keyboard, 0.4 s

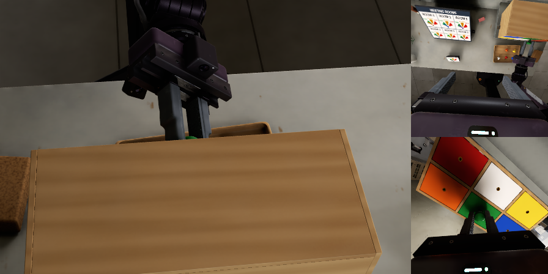R 2 543 407, 11 0 -99, 75 65 8, 24. L 257 271 533, 0 100 0, -99 0 -11, 110. Camera 754, 3 79 61, 100 -4 0

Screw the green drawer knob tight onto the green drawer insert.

R> i5 l48 x3
